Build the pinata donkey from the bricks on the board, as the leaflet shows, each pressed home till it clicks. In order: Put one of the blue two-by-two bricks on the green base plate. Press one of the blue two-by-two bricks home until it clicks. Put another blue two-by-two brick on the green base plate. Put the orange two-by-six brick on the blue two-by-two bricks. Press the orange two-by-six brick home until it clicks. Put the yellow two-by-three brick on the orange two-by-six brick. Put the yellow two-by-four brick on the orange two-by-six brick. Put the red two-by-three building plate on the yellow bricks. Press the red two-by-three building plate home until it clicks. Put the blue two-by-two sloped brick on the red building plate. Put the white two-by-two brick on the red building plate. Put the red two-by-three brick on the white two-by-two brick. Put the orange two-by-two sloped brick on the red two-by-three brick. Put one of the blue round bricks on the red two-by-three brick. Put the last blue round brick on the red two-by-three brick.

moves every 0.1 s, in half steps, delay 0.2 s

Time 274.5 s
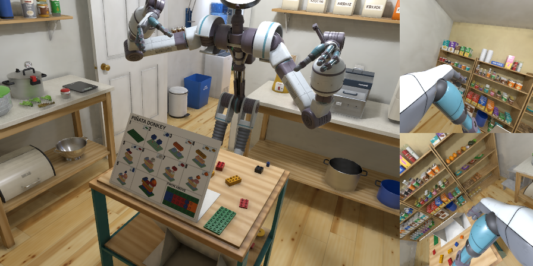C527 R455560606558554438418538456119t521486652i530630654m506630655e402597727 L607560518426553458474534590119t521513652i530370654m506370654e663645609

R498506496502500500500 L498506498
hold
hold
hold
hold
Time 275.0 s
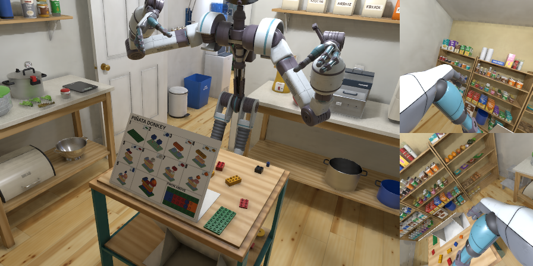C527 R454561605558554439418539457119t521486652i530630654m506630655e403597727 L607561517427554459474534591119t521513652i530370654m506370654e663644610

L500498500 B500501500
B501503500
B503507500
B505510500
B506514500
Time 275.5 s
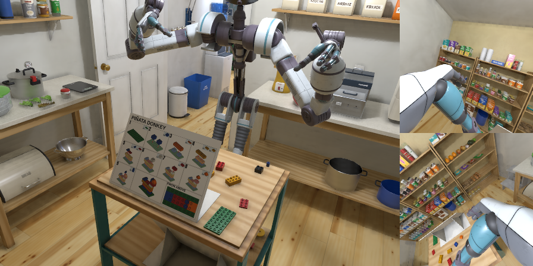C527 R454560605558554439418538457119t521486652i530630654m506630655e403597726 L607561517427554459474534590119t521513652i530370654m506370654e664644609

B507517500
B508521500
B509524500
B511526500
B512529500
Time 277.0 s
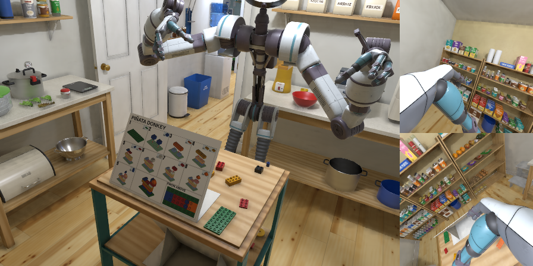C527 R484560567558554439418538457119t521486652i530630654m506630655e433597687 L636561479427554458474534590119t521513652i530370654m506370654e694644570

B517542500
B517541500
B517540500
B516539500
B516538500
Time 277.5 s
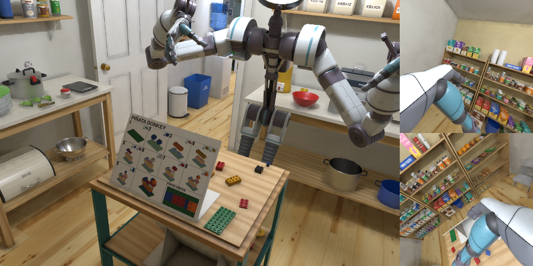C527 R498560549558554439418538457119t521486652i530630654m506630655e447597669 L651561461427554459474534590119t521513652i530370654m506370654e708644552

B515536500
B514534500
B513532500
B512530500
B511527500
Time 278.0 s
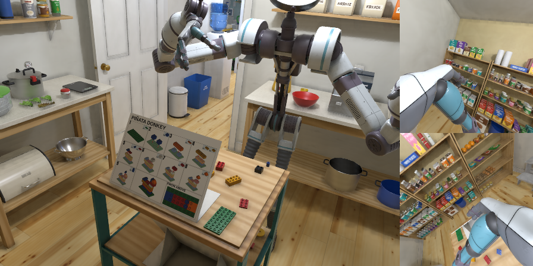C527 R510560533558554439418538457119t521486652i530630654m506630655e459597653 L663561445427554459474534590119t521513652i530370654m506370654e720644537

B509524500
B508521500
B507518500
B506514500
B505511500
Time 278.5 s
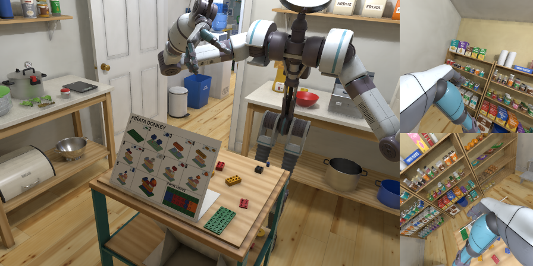C527 R519560523558554439418538457119t521486652i530630654m506630655e467597643 L671561434427554459474534590119t521513652i530370654m506370654e728644527

B503507500
B502504500
hold
hold
hold
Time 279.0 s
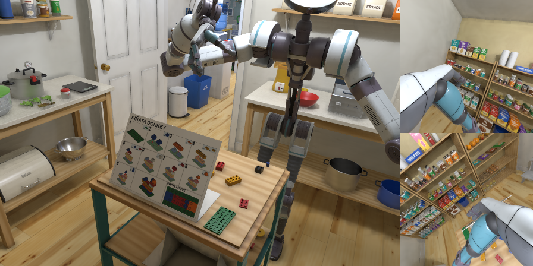C527 R521560519558554439418538457119t521486652i530630654m506630655e469597640 L674561431427554459474534590119t521513652i530370654m506370654e730644524

hold
hold
hold
Li499500500m500502500
Li497500500m500524498
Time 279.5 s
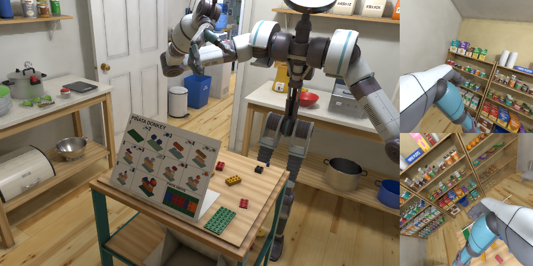C527 R521560519558554439418538457119t521486652i530630654m506630655e469597641 L674561431427554459474534590119t521513652i530370654m506370654e730644524

Li494500500m500554482
Li493500499m502566454
Lm503547449
Lm502520464
hold
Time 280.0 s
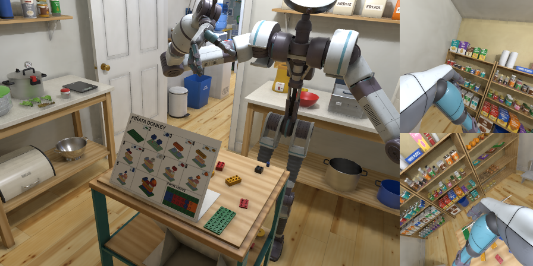C527 R521560519558554439418538457119t521486652i530630654m506630655e469597640 L674561431427554459474534590089t521514652i523373654m507436622e730644524

Lm500502492
Li499501500m500500494
R484504507 L482506497t500497501i499504501
R457510518500500502500 L456516491504502498500t500493501i500507500
R422518531498502504500 L423528483510506495500t500490501i500507499
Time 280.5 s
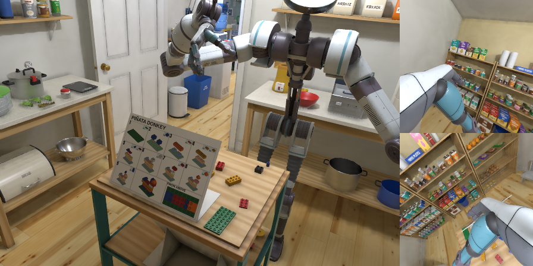C527 R521560519558554439418538457119t521486652i530630654m506630655e469597641 L674561431427554458474534590082t521514652i521377655m508446593e730644524

R397524544496504508500 L395536478519510491500t500489500i500508499
R381530551493504510500 L379542475525514489500t500490500i500508499
R377530551493504510500 L373544473529516488500t500490500i500509500
R383530549493504510500 L379544473529514488500t500490500i500510500
R391528546495504510500 L387544473527514488500t500489500i500510500
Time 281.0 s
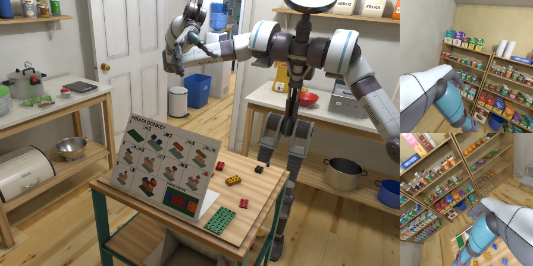C527 R498566528553555436416532457119t521486652i530630654m506630655e470595669 L651569426428563473483522596060t522498653i521390654m508446593e724638514

R403528540495504510500 L399542478523512489500t500489500i500505500
R422522531496504508500e516452577 L419532485519510491500t500489500i500505500
R440520525498504506500 L434526490514508495500t500499500
R449516523498504506500e513440555 L444522493512506495500t500491499i501514499m500500498
R449516521498502506500e513452549 L446524491512506495500t499500500i500502500m500500501
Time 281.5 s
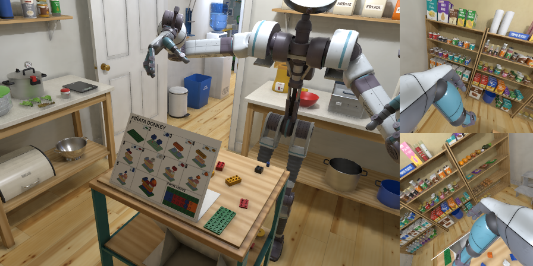C527 R474572538548556433412525458119t521486652i530630654m506630655e474585692 L625580422432573495495502600038t522482653i521402654m508446593e711631502

R445518523496502506500e513506525 L442524493514508495500t500499500i500501500m500500501
R436526524498504506500e512568503 L434530494514508493500t500501500i499495500
R432530526498504506500e514580501 L428532494516508493500t500499500
R426526530496504506500e518568505 L420532493516510493500
R412536539496504508500 L406544494523512491500
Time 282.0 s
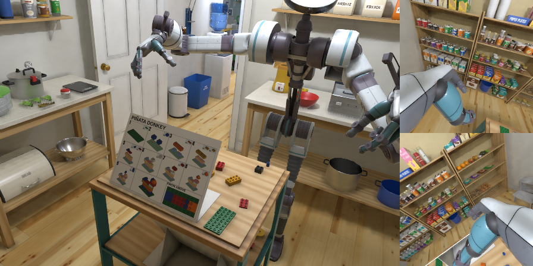C527 R459577544543557431410519460119t521486652i530630654m506630655e477589698 L611587421436577508501490599034t521480653i522406654m508446593e700628497

R395544546495504510500 L388554495525514487500
R385554547495504512500 L376562499527514488500
R381556547495506512500 L374564503527514488500
R383556547495506512500 L375566507529514488500
R387554547495506510500 L379566509529514488500
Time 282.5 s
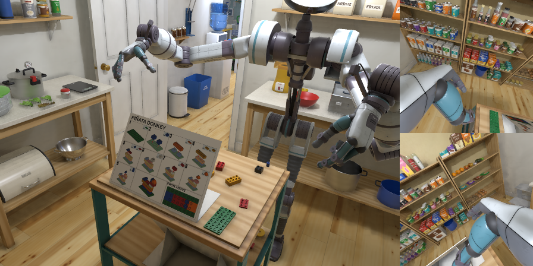C527 R434588554537558427408510462119t521486652i530630654m506630655e483605699 L584600421445577532511469594034t521479653i521404654m508446593e677622492

R389554546495506512500e510528497 L381568513527514488500
R395552544495506510500 L383568513527514488500
R412546537498504508500 L385566515525514487500
R434532526 L393560514521512491500
R467514512 L415550513510506495500e432466506
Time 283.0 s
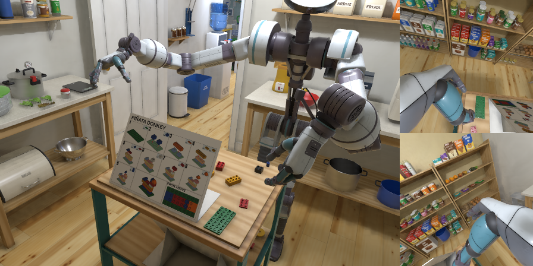C527 R406601565530557424406501465119t521486652i530630654m506630655e485612698 L554616425460571558518444581034t521479653i521404654m508446593e649613490

R492504504 L443536509504502498500e470476500
L476516503
hold
hold
L502500498498498500500
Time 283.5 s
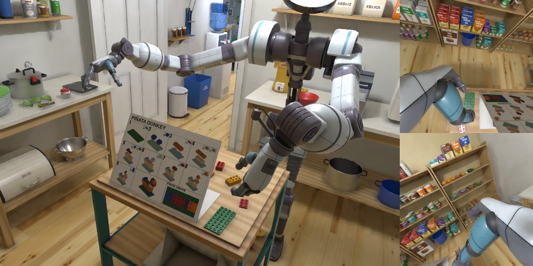C527 R400605567528558423406500465119t521486652i530630654m506630655e485613697 L538625428466567566520436574034t521479653i521404654m508446593e639606491

R498500500 L500502500
hold
L500500500
hold
hold
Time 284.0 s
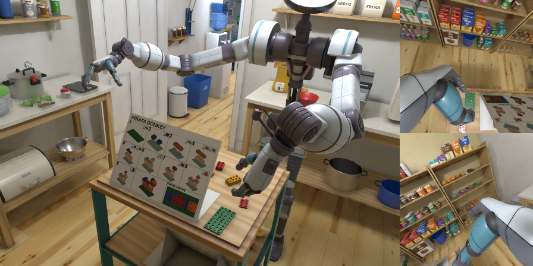C527 R399604567528558423406500466119t521486652i530630654m506630655e485612697 L538626428465567565519437575034t521479653i521404654m508446593e640607491

hold
R500500500
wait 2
L498504528
L494510560500498502500
L492522594496494506500
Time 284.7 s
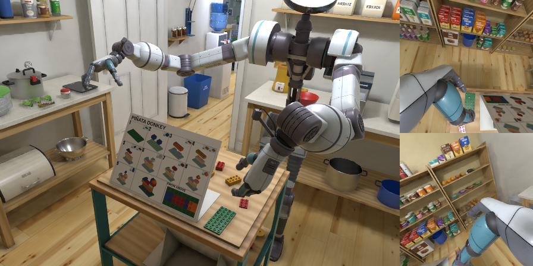C527 R400604567528558423406500466119t521486652i530630654m506630655e485612697 L538625429465567565519437575034t521479653i521404654m508446593e640608491

L493526612489488511500
L494530628485484515500
L496534634485482517500
L494536636483482517500e558610568
L492540636483480517500e552600573
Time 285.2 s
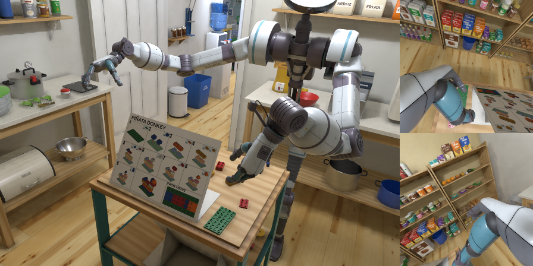C527 R400604567528558423406500466119t521486652i530630654m506630655e485612697 L536632456452570553516447584034t521479653i521404654m508446593e653636503

L492540634481480517500
L492540634481480517500
L492544634481480515500
L492548634481480515500
L490550634479480515500e524570598
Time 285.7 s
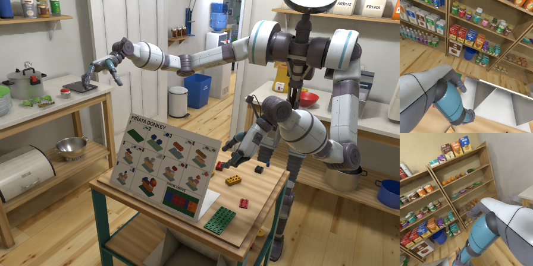C527 R400604567528558423406500466119t521486652i530630654m506630655e485612697 L534642488434569530505465593034t521479653i521404654m508446593e664660523

L490554632477480513500e522564599
L490554630477480513500e518558603
L490556630477480513500e521540577
L488558630477480511500e516532567
L488558628475480511500e505532580
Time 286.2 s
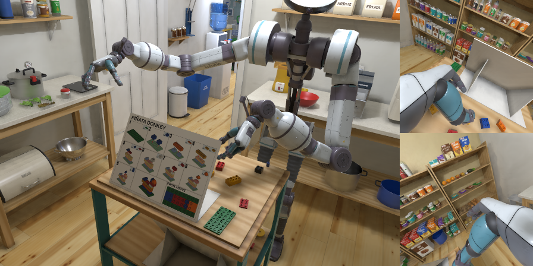C527 R400604567528558423406500466119t521486652i530630654m506630655e485612697 L531655520424565504491484598034t521479653i521404654m508446593e670675547

L489556622479482509500e496536596
L489548612482484507500e493530590
L489536585488490505500e490518566
L489530557e492510542
L486534525e495504520
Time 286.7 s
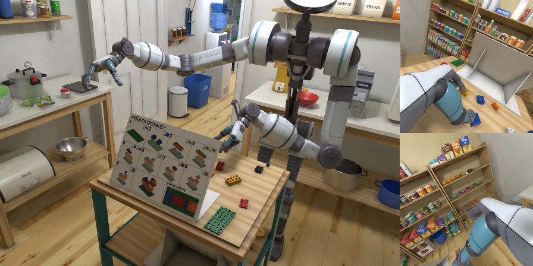C527 R400604567528558423406500466119t521486652i530630654m506630655e485612697 L529667547420558481477500597034t521479653i521404654m508446593e669682567

L484542507e495502510
L486532499e498500502
Le498500500
L498502500500500500500
hold
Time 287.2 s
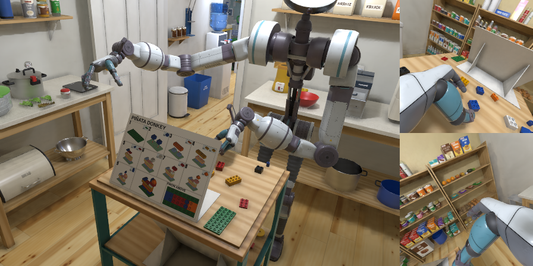C527 R400604567528558423406500466119t521486652i530630654m506630655e485612697 L525674550420557481477500597034t521479653i521404654m508446593e669682570

hold
L484504491500498500500t500497500i500503500
L467508484t500495500i500504500
L455518483e464494494
L457528485t500496500i500504500
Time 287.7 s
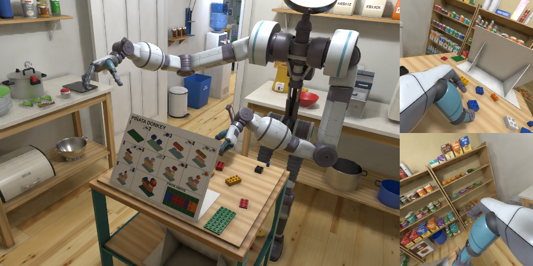C527 R400604567528558423406500466119t521486652i530630654m506630655e485612697 L522675549420557480476500597031t521477653i522406654m508446593e666682570

L467532490t500497500
L478532495t500497500i500504500
L490522497t500497500
L496512500t500496500i501504500
hold
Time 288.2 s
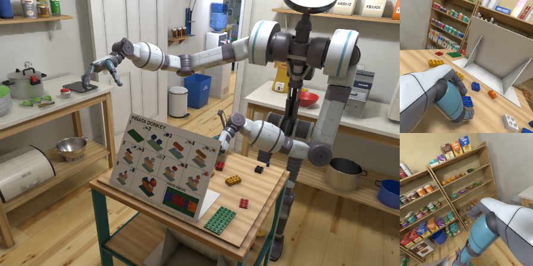C527 R400604567528558423406500466119t521486652i530630654m506630655e485612697 L515682546421557480476500597023t522472653i522411654m508446593e661682570

L500502500t500496500i500503500
Lt500496500i500503500
Li500503500
Lt500496500i500503500
Lt500496500i500503500
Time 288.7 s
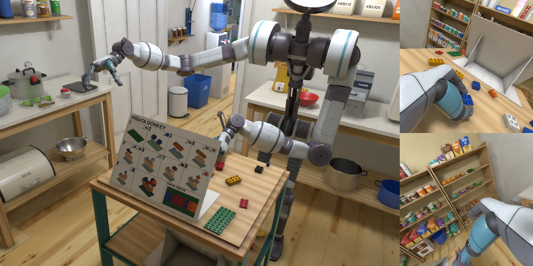C527 R400604567528558423406500466119t521486652i530630654m506630655e485612697 L515682546421557480476500597016t522467653i523416654m508446593e661682570

Lt499500500i500499500
Lt500494498i501507498m500500498
Lt501486496i502514496m500501496
Lt502481494i503519495
Lm500500496
Lt502483495m500500496
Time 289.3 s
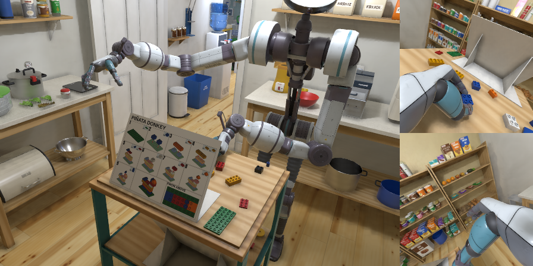C527 R400604567528558423406500466119t521486652i530630654m506630655e485612697 L515682546421557480476500597012t521464653i523417654m508446590e661682570

Lm500500496
Lm500500496
Lm500500496
hold
Lm500500497
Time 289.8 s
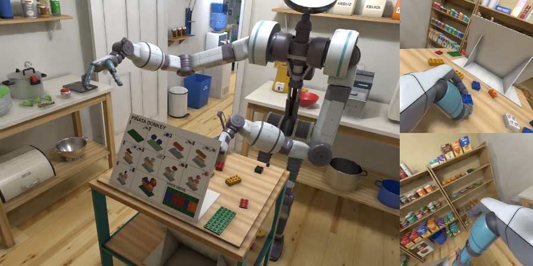C527 R400604567528558423406500466119t521486652i530630654m506630655e485612697 L515682546421557480476500597011t522463652i524417654m508446583e661682570

hold
L500496500m500499498
L500474500e492498492
L500448498m500498498e487494485
L501420490500506500500e483490475
L503404480500510500500e488488463
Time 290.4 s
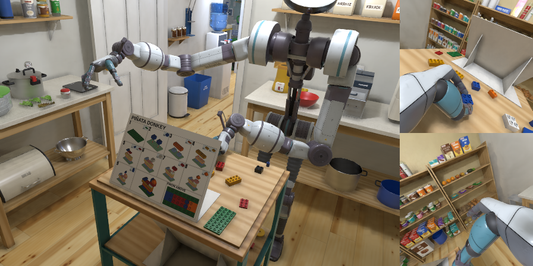C527 R400604567528558423406500466119t521486652i530630654m506630655e485612697 L515679546420557480476500597012t522463652i524417654m508445580e660681569

L514412465500514500500e503486448
L527428448500518500500e526484433
L549448419500520500500e563478414
L564458398500524500500e592468399
L575472384500526500500e615456391
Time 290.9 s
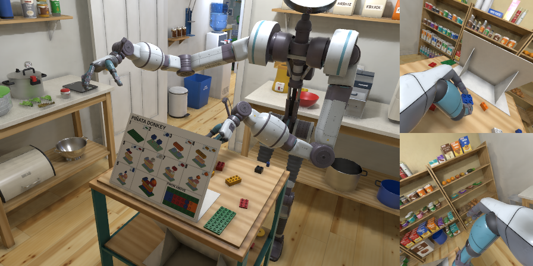C527 R399604567528558423406500466119t521486652i530630654m506630655e485613697 L518659539419557489486500599013t522463652i524417654m508444578e664677555

L575480380500526500500e625444391
L569490376500526500500e624432395
L560490371500526502500e614420399
L544496364502526500500e598414404
L528502359502526500500e574408408
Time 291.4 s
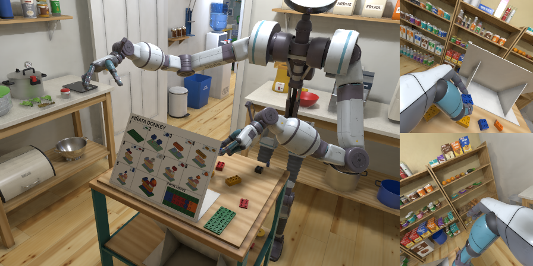C527 R400604567528558423406500466119t521486652i530630654m506630655e485612697 L536653510419558506508501600013t522463652i524417654m508444578e692663528

L508502356502526500500e545406411
L494508355502524500500e519406413
L476512358500524500500t503483495e491406415
L466514362500524502500e471404418
L463518374500522502500
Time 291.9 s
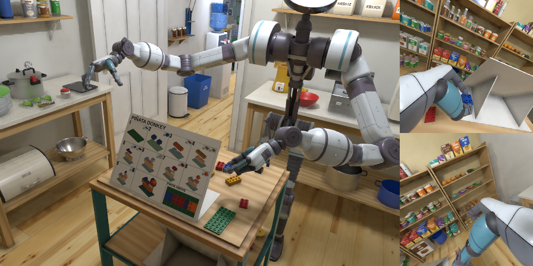C527 R400604567528558423406500466119t521486652i530630654m506630655e485612697 L539653477422558525530500595013t522463652i524417654m508444578e701640506

L469522386500520500500
L470528398500516500500e440450458
L475536406500514500500e433482480
L480560427500514498500e434512498
L489574447498510500500e445528511
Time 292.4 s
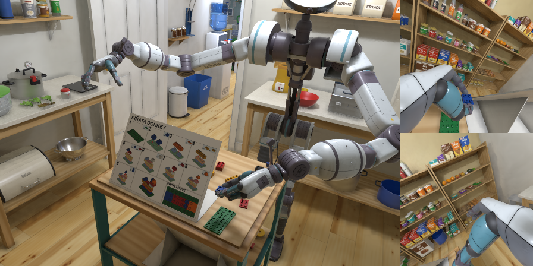C527 R400604567528558423406500466119t521486652i530630654m506630655e485612697 L531658449428557539548500588013t522463652i524417654m508444578e688624493

L496582472e459538522
L501574486500500500500e473536522
L502552496
L502532500
hold
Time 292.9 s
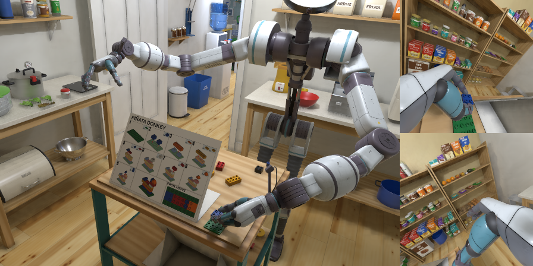C527 R400604567528558423406500466119t521486652i530630654m506630655e485612697 L529674439431557544554500584013t522463652i524417654m508444578e678631497

hold
hold
hold
hold
L502502504498498500500
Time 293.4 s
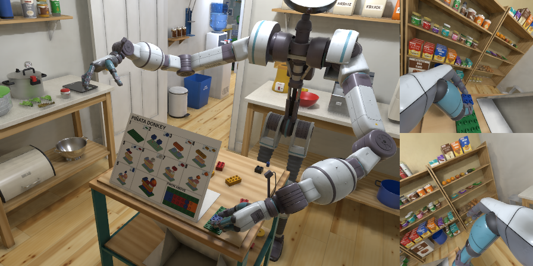C527 R400604567528558423406500466119t521486652i530630654m506630655e485612697 L529677440431557544553500585013t522463652i524417654m508444578e678632497

L501504510498494500500
L501506510
L502506504
L500508500
L500510500
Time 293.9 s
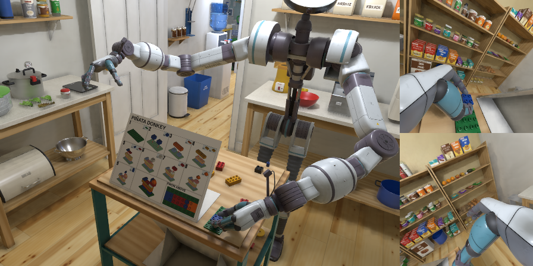C527 R400604567528558423406500466119t521486652i530630654m506630655e485612697 L529678441429558541551501586013t522463652i524417654m508444578e680631497

L500508500
L500508500
L500508500
L500512500498500500500
L500516500498500502500
